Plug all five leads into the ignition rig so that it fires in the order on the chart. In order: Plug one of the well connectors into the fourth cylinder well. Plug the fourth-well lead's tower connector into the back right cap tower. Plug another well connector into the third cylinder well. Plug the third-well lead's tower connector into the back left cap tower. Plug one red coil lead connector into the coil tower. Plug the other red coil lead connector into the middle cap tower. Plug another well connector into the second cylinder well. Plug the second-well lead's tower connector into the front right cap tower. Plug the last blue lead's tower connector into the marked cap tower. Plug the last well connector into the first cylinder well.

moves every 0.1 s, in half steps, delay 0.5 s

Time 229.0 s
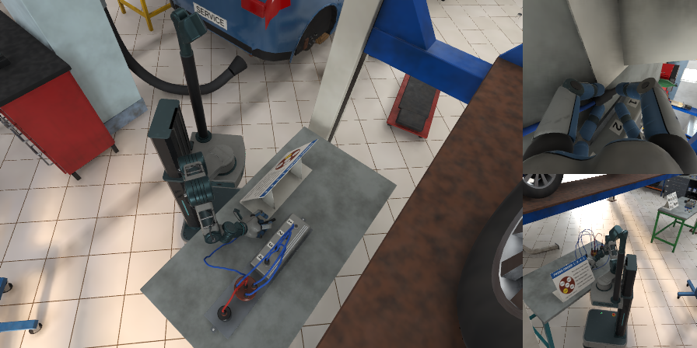C559 R520834380567562541574444463030t500475659i525500658m500524658r474500658e454734371

Ri480500486
hold
hold
R509494495
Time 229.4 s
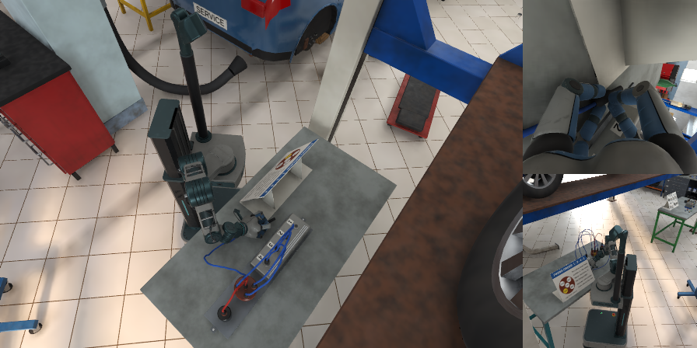C559 R521835380567562541574444463012t500477655i510500649m500508648r477500656e455735371

R518482491
R524466489498498501500t500521488i483500488m500484489r534500478
R524454489497496503500t500516492i490500494m500491495r526500485
R521438494494494508500t500511496i497500499m500498500r518500491
R521424499491490512500t500510496i498500499m500498499
R520406501490486514500t500514494i493500496m500493496r522500489
R520396503489484517500t500517491i488500492m500489492r526500485
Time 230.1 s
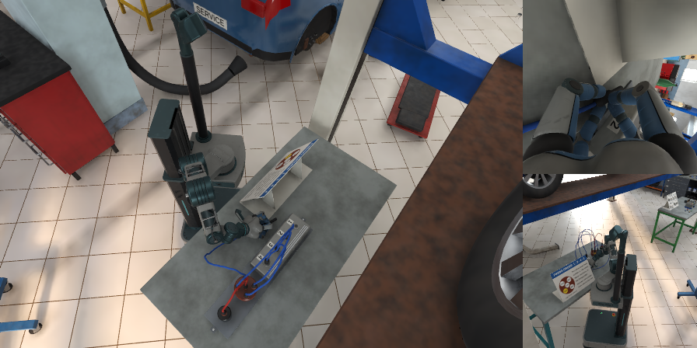C559 R523833379567562541575445463012t500477655i509500649m500508648r477500656e456734371

R518392504486484520500t500520490i485500490m500486490r530500482
R519394506484482521500t500522488i482500487m500483488r533500479
R521404505481480524500t500524486i479500484m500480485r537500475
R525418504477478530500i480500485
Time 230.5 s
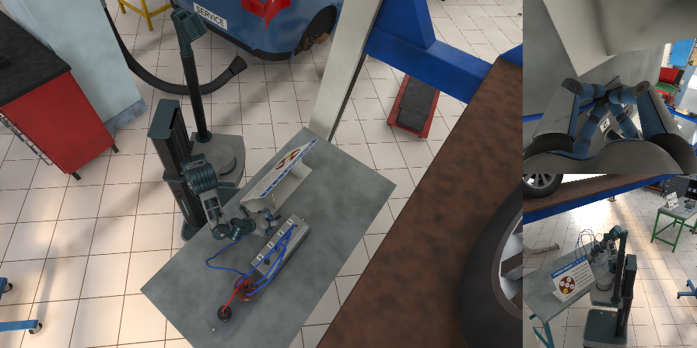C559 R527818378560568542580448470015t500476656i511500651m500510650r476500656e458724379

R529434504472476534500m500481486
R533450503468474535500t500523487
R534470500463476539500e554502515
R534484500462478537500
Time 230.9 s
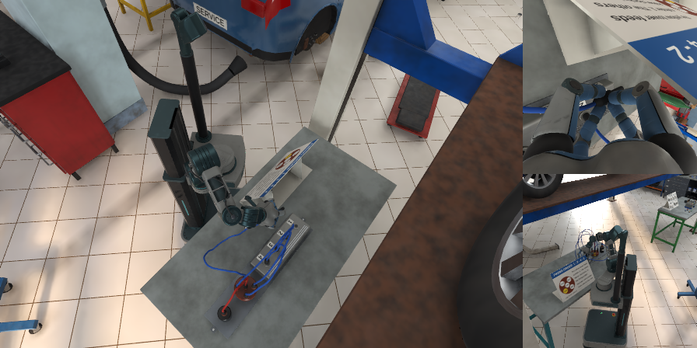C559 R530796379544580540589458485012t500477655i510500650m500508649r477500656e459713392

R527494503468484530500
R522502503476490521500
R518506502478494516500
R516508503479494514500
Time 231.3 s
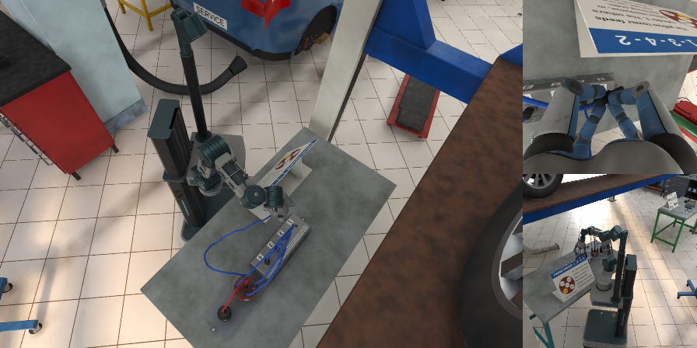C559 R536784378517595526598480508011t500477655i510500649m500508649r477500656e468710398

R518510504478494516500
R522516503473494520500
R524522502466494523500
R527526505460494525500
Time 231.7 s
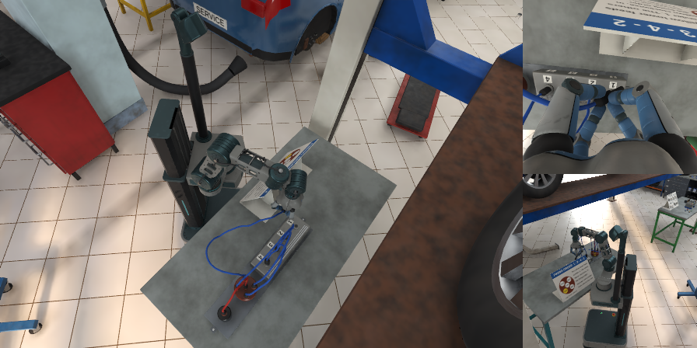C559 R540783378496600506598502520011t500477655i510500649m500508649r477500656e476712401

R532532507454498527500
R538542510450502526500
R537554514452506521500
R533558509460506514500
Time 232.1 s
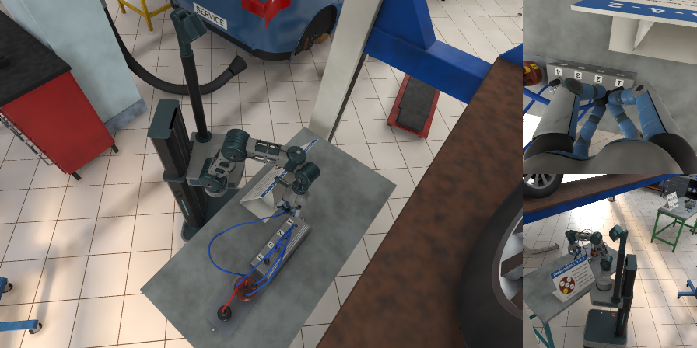C559 R545785378485599491596516522011t500477655i510500649m500508649r477500656e488712407

R530556494477504506500
R530548483490502501500
R525538480
R518526485
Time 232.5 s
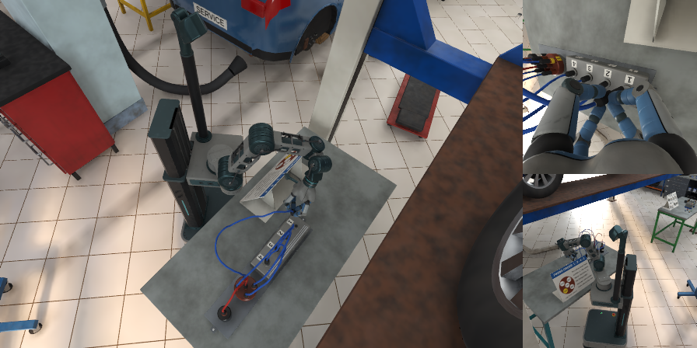C559 R551792379470588462592537513011t500477655i510500649m500508649r477500656e511714416

R508512493
Rt500521488i481500486m500483487r536500475
Rt500516492i488500492m500489493r529500482
Rt500511495i495500497m500497498r521500488
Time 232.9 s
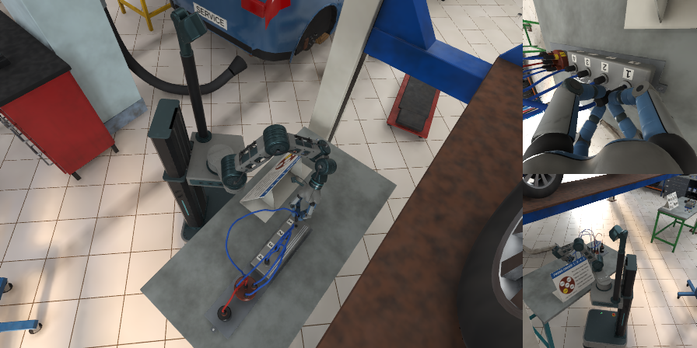C559 R558803377465580451590542504011t500477655i510500649m500508649r477500656e526722422

Rt500508498i499500500m500501501r517500492
Rt500508497
hold
hold
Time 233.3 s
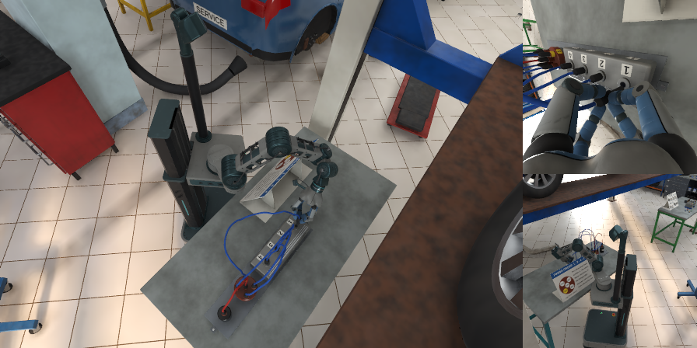C559 R559805376465580451591542504012t500477655i510500649m500508649r477500656e528724421

hold
R500506500498500507500
R499512498496500512500
R502516499492500513500
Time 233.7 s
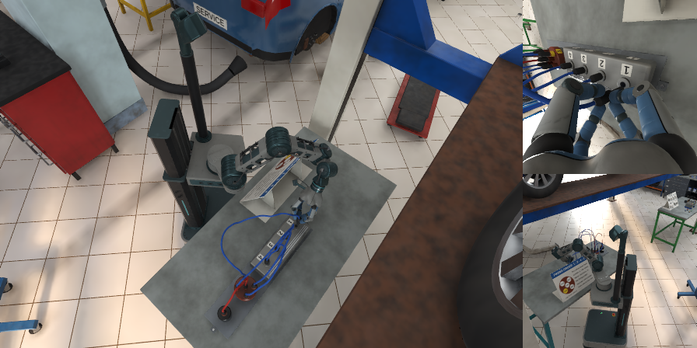C559 R559805376465580451591542504015t500476656i512500651m500510650r476500656e528724421

R501514497491500512500e538512516
R499512498e527500511
R501510502499500503500t500511495i495500497m500496497r519499490
R498508501t500510496i496500498m500497498r518499491
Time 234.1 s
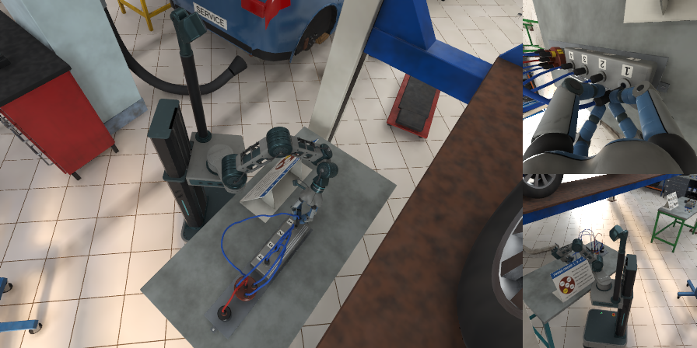C559 R559806375463578450589545504015t500476656i512500651m500510650r476500656e529725421

R500508500t500509496i497500498m500498499r517499492
R500508500r517499491
R500508500r517499491
hold
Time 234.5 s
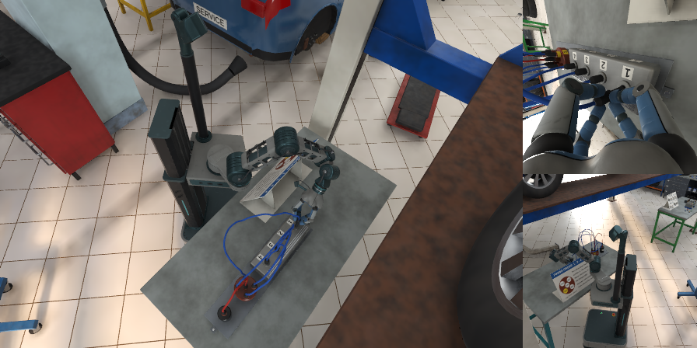C559 R559809375458574447586551502015t500476656i512500651m500510650r476500656e536727424

R500502500
hold
hold
hold
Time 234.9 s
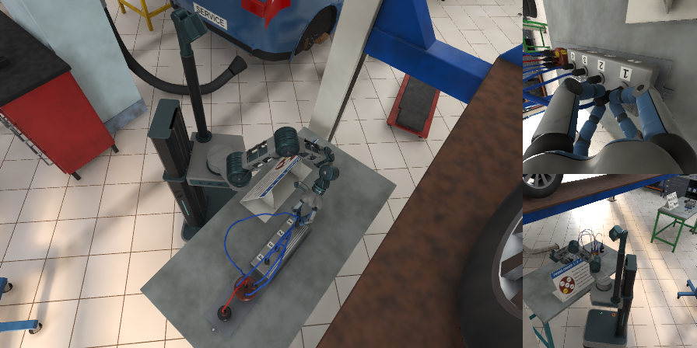C559 R559811375458574447586551502015t500476656i512500651m500510650r476500656e537728424

R500508500
R500516500
R500520500
R500520500r517499492
R501522502t500511495i495500497m500496497r519499490
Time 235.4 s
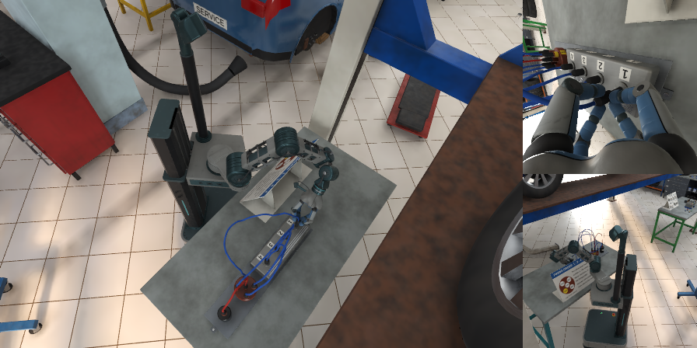C559 R559811375458574447586551502015t500476656i512500651m500510650r476500656e537728424

R500522500t500514494i491500495m500492495r523499488
R500520500t500517492i488500492m500489493r527499485
R502524499t500519491i485500490m500486491r531499482
R502520499t500522488i482500487m500483488r534499478
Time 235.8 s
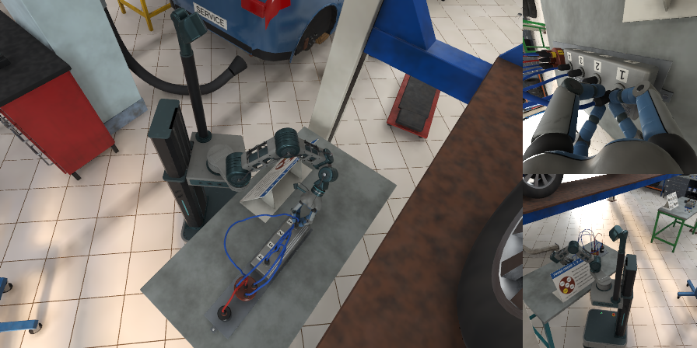C559 R559814375458573447586551501015t500476656i512500651m500510650r476500655e537729423

R500516500t500524486i479500484m500480485r537499475
R500516500r537499475
R500516500t500523488m500481486r537499475
Rt500522488r537499475
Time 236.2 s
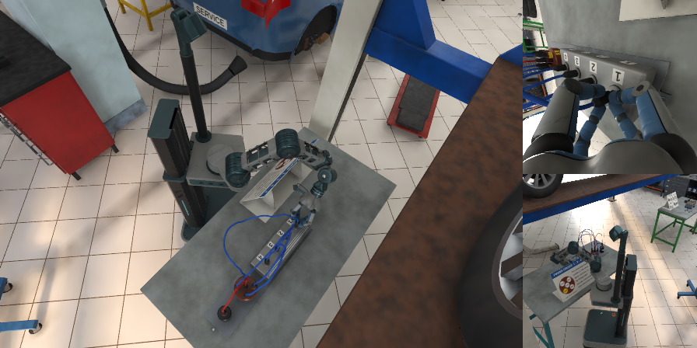C559 R559818375458573447586551501013t500477656i511500650m500509649r477500655e538731423

hold
hold
hold
R500502500t500511495i489500493m500490493r520499489
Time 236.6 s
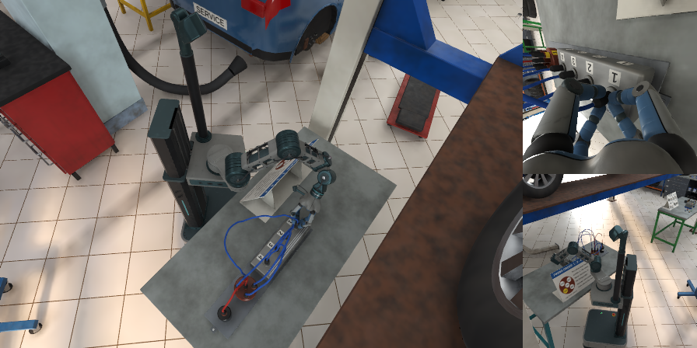C559 R559820375458573447586551501011t500478655i510500650m500507649r477500655e539732423

R500500500t500501500i499500500m500501500r499500500
Rt500498500i502500500m500502500r498500500
R500498500t500497500i503500500m500503500r497500500
R503492501505502496500
R503488503507502491500
R503486503509504488500
R503486501509504488500t500500499
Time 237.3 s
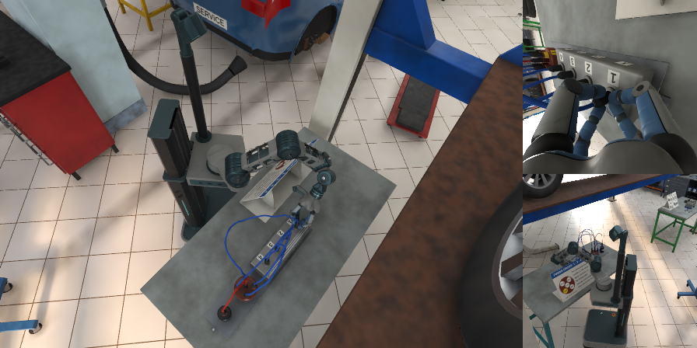C559 R559820375458573447586551502013t500477655i511500650m500509649r475500655e539732423

R503488501510504488500
R501488502509504490500r502500500
R499492498506502494500t500499502i509500504m500510505r500500501
R499500496t500497502i512500505m500515506r498500501
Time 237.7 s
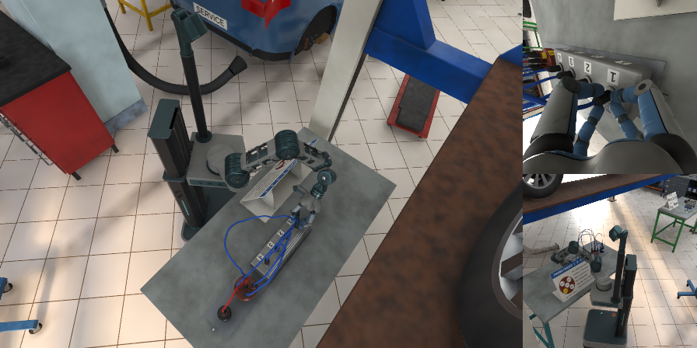C559 R559819376460576449588548503019t500473655i514500650m500512649r472500656e536730422

Rt500497502i513500505m500515506r497500501
Rt500497501i509500504m500510504r497500501
Ri506500503m500506503
hold
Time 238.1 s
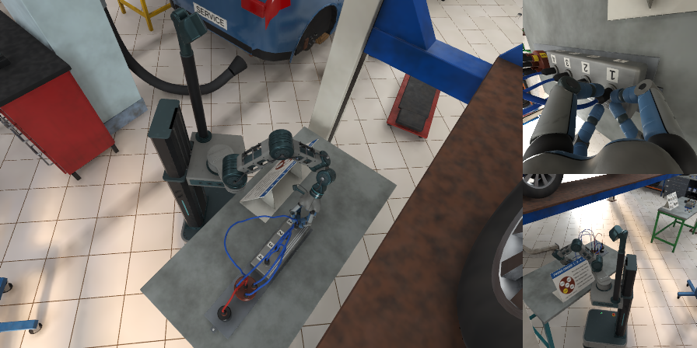C559 R560817376464582456591541503019t500474655i514500650m500512649r472500656e530726419

Rt500505501i496500501m500496501r505500501
Rt500503500i496500499m500496499r503500499
Rt500511495i481500492m500482492r518500493
Rt500506500i495500500m500495500r505500500
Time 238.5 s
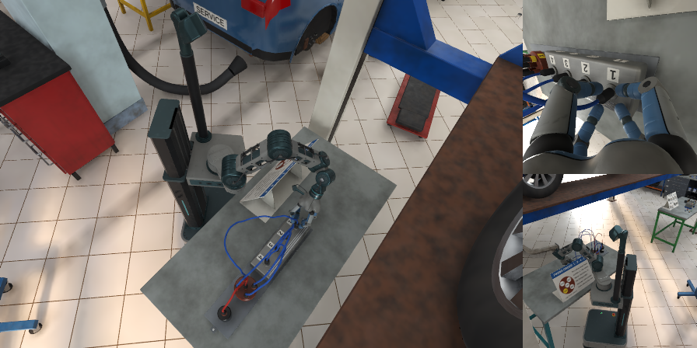C559 R560817376465583457592540503039t500470657i528500656m500528656r470500657e529725418

Rt500502501r498500502
Rt500495502i502500503m500503503r494500502
Rt500503498i496500498m500496498r506500497
Rr508500497
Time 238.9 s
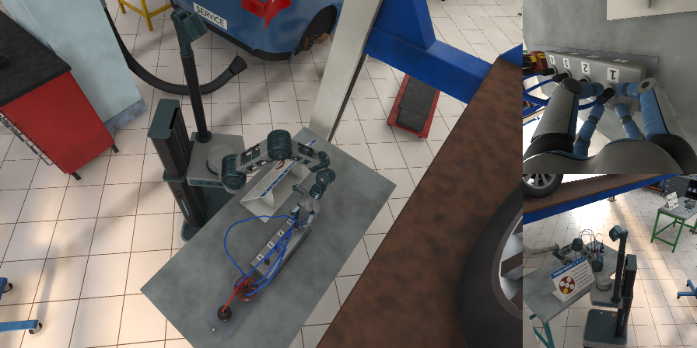C559 R560817376465583457592540503033t500473657i526500657m500525657r473500657e529725418

Rt500506498i495500497m500494497r509500497
Rm500497499r506500498
hold
Ri499500500
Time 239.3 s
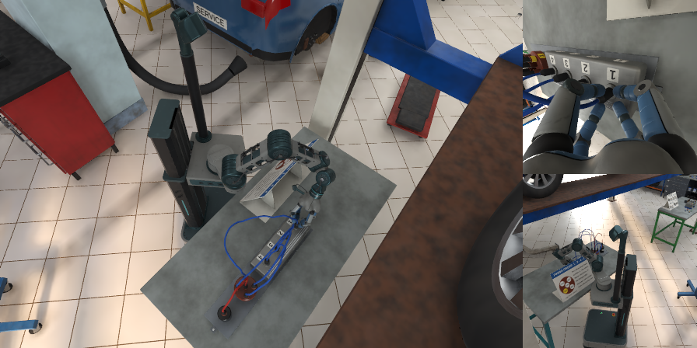C559 R560817376465583457592540503027t500475657i520500657m500521657r474500657e529725418

Rr506500498
hold
R500498500
hold
hold
Rt500503499
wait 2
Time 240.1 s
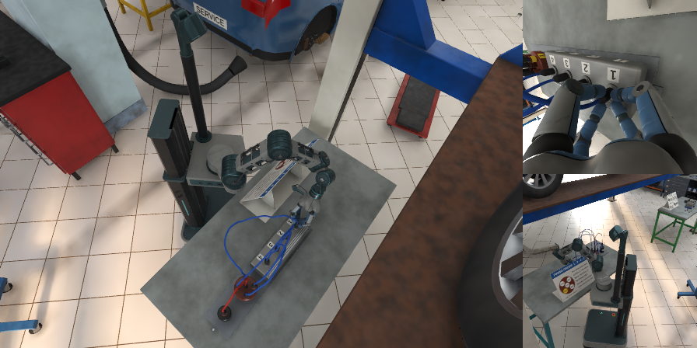C559 R559817376465583457592540503018t500477656i515500654m500515654r478500656e529725418

R501504502
R501508502
R500512500
R500514500
R500516500
R499518498
hold
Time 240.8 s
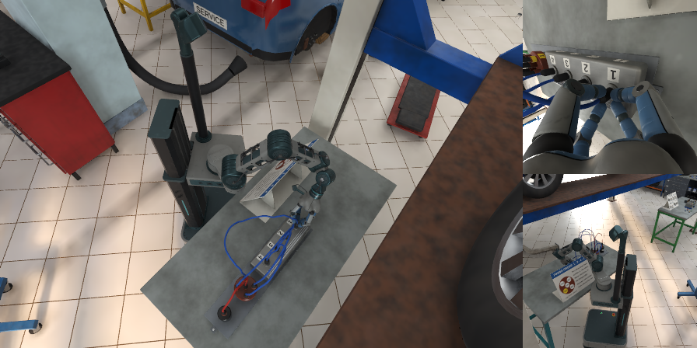C559 R560817376465583457592539503018t500478656i514500654m500515654r478500656e529725418

Rt500505498i499500500m500499500r509500497
Rt500506498i498500499m500498499r510500496
Rt500507498i497500499m500497499r511500496
R499506496t500507497i496500498m500496498r513500495
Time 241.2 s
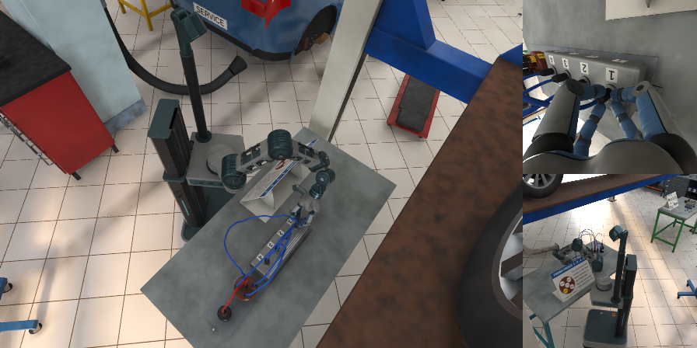C559 R560818376465583456592540503019t500477657i514500654m500515654r476500657e530726418

R499508496
R499512496t500509497i496500498m500496498r515500494
Rt500509496i495500497m500495497r516500493
hold
Rt500510496i494500497m500494497r518500492
Rt500511495i493500496m500493496r519500491
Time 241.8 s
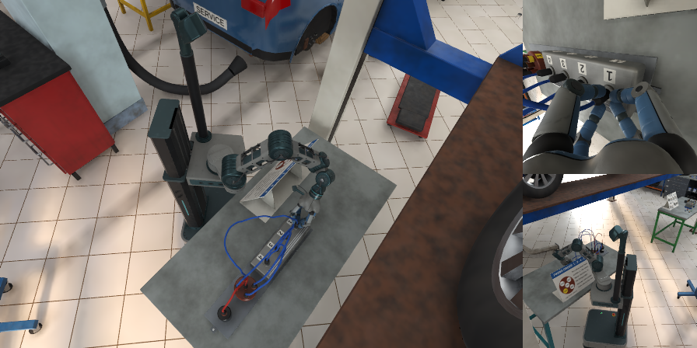C559 R560819376465583456592540503016t500478656i512500653m500512653r476500657e530726418

hold
R499504498t500506497i500500499m500499499r513500494
R500500500t500497500i512500503m500511503r502500498
R500500500t500491501i519500505m500519505r494500500
R500498500t500491502i518500505m500518505r493500501
R500494500t500492502r493500501
R501494502t500497501i508500502m500508502
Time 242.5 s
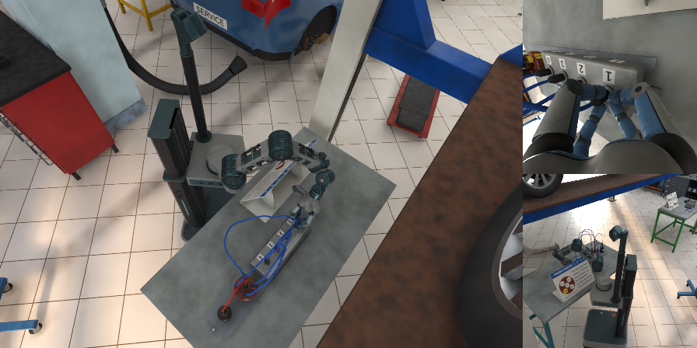C559 R560819376465583456592540503013t500479656i510500652m500510652r477500656e530727418

R503494501t500501500i506500502m500507502r499500501
R500492500t500501500i505500501
R500490500i502500501r501500500
R499490498i499500500m500500499
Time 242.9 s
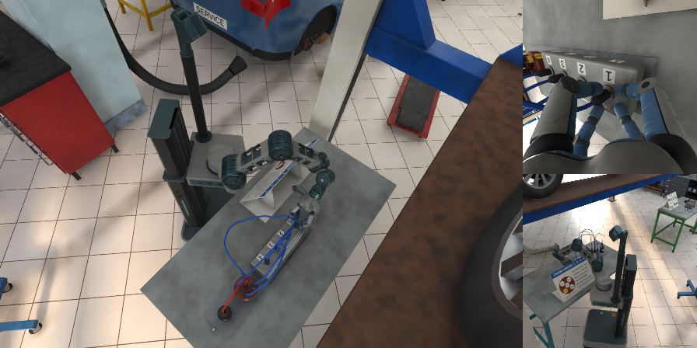C559 R560819376465583457592540503037t500470657i526500656m500525656r471500657e530726418

R499496496m500498500
R496502495m500498500
Rm500499500
hold
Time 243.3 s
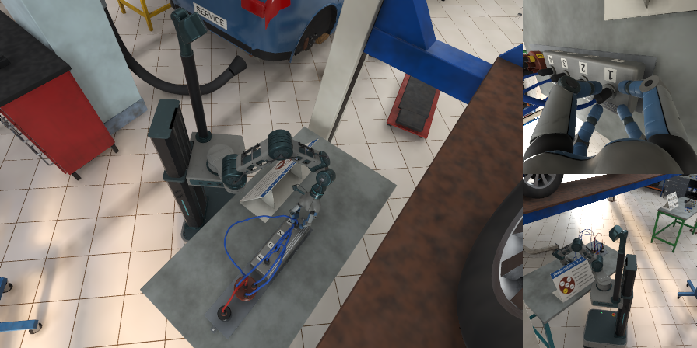C559 R560817376465583457592540503045t500469658i533500658m500533658r469500658e530726418

hold
Rt500512500i488500500m500488500r511500500
Rt500507497i488500496m500489496r511500496
Rt500504500i495500500m500496500r504500500
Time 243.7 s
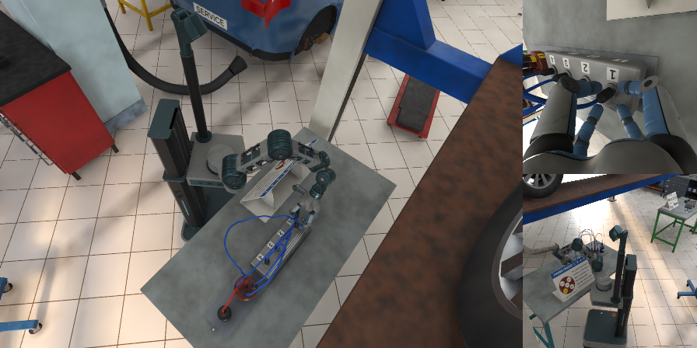C559 R560817376465583457592540503044t500469658i532500658m500531658r469500657e529725418

Rt500504498i495500498m500496498r504500498
Rt500514494i481500491m500481491r519500491
Rt500524487i467500479m500467479r534500479
Rt500520490i475500484m500474484r530500482
Rt500513494i488500493m500487493r524500487
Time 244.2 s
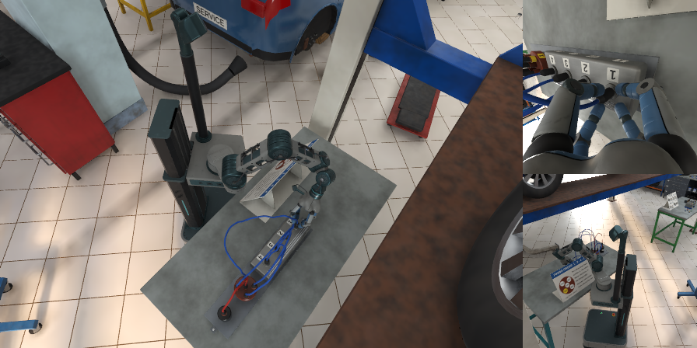C559 R560817376465583457592540503029t500476657i524500657m500523657r476500657e529725418

Ri488500492m500487492r524500486
Ri487500492
hold
hold
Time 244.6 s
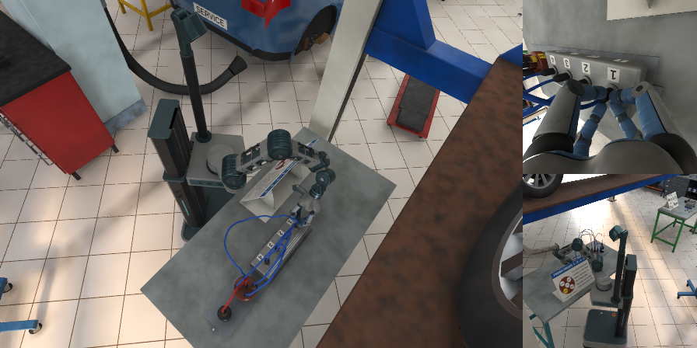C559 R559816376465583457592540503009t500482654i509500651m500509651r480500655e529725418

hold
R500502500
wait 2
R503506501
R503508501
R501512502
R500516500
R500518500e502512495
R500522500t500510495i493500495m500492495r518500490e500516494
Rt500506497i498500499m500498499r513500494
Rt500503500i503500502m500503502r507500498
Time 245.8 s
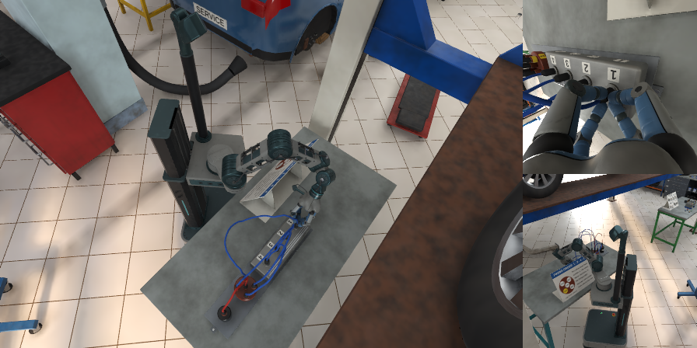C559 R559816376465583456592540502009t500482655i509500651m500509651r480500655e530725418

Rt500500501i506500503m500506503r504500499
hold
R498514494
R498504494t500503499i501500500m500501500r509500497
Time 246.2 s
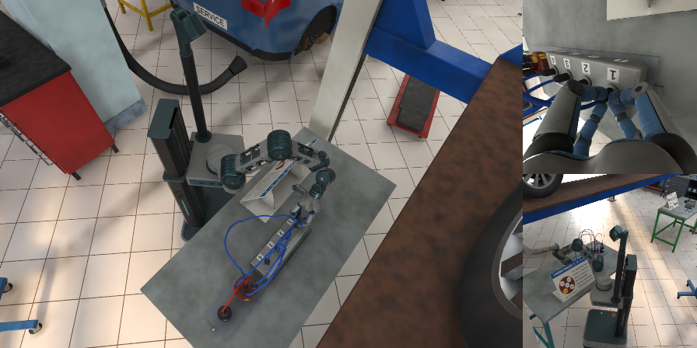C559 R559817376465583456592540502010t500481655i510500651m500510651r479500655e530726418

R498494494t500504498i499500499m500499499r510500496
R495490493t500505498i497500499m500497499r511500496
R496488495t500506497i496500498m500496498r512500495
R497488497t500507497i496500498m500496498r513500494
